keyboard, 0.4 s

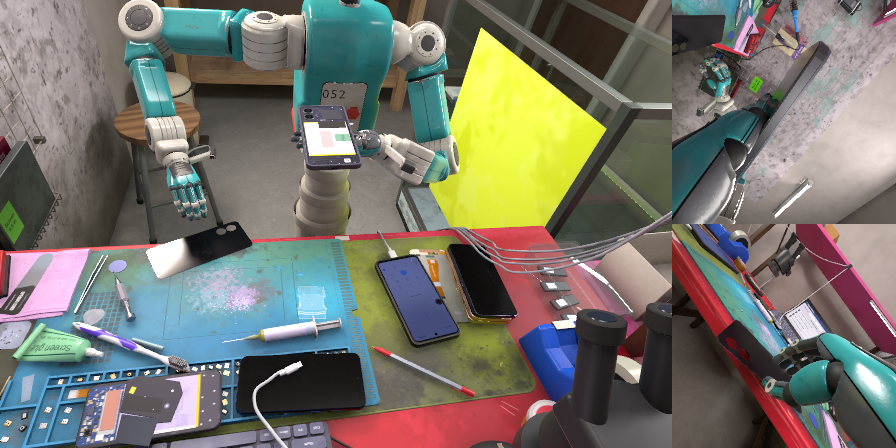R -191 488 526, 27 85 -44, 41 -52 -75, 16, tips 10 18 82, 14 43 82, 3 45 82, -8 45 80, -18 47 72. L 26 272 514, -47 -88 -7, 87 -47 14, 19, tips 31 -70 49, 18 -96 63, 2 -101 67, -12 -96 64, -26 -81 57. Camera 1273, 7 68 73, 100 -10 0

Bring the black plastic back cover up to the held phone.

R> a4 f4 w3 k14 q1 l8 thumb -1 -5 2 index -1 4 1 middle 0 -1 0 L> little 0 0 -1
